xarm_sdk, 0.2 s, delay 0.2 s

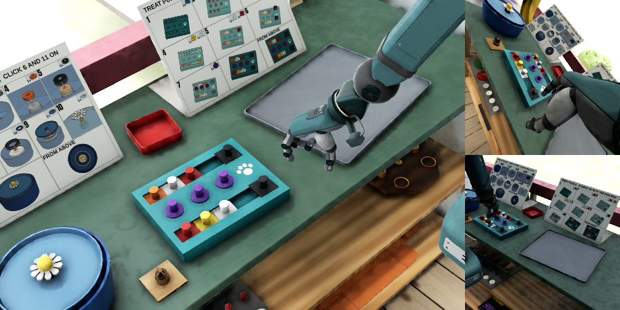R 419 228 973, 0 0 -100, 86 50 0, 41, tips 15 9 125, 15 85 125, 7 44 74. Camera -222 764 1785, 63 -36 -68, -57 -82 -9
arm.set_servo_cartesian([418.9, 227.6, 972.7, 179.9, -0.1, 120.2])
arm.set_gripper_position(362)
arm.move_thumb(15.1, 8.7, 124.7)
arm.move_index(15.3, 85.2, 125.2)
arm.move_middle(6.5, 43.9, 74.3)

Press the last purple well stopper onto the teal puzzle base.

finish()
